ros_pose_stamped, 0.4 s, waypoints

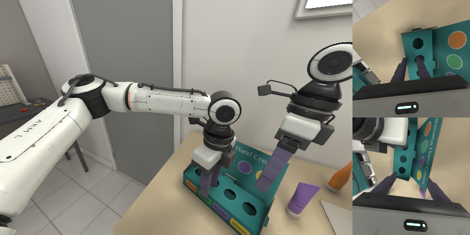R 462 -74 1002, -7 12 -99, 93 -36 -11, 101. L 425 60 914, 0 1 -100, 93 -36 0, 33. Base. Camera 153 39 1272, 81 38 -44, 43 -90 0
right_pose: {position: {x: 0.4624, y: -0.0744, z: 1.0019}, orientation: {x: -0.825, y: -0.560, z: -0.005, w: 0.069}}
right_gripper: {position: 0.1006}
left_pose: {position: {x: 0.4248, y: 0.0601, z: 0.9143}, orientation: {x: -0.825, y: -0.564, z: -0.003, w: 0.002}}
left_gripper: {position: 0.0333}
base: {forward: 0.0000, left: 0.0000, turn_left: 0.000}

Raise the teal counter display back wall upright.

right_pose: {position: {x: 0.4807, y: -0.0812, z: 1.0014}, orientation: {x: -0.822, y: -0.555, z: 0.031, w: 0.120}}
right_gripper: {position: 0.0314}
left_pose: {position: {x: 0.4250, y: 0.0600, z: 0.9134}, orientation: {x: -0.825, y: -0.565, z: -0.002, w: 0.001}}
left_gripper: {position: 0.0236}
base: {forward: -0.0002, left: 0.0000, turn_left: 0.000}
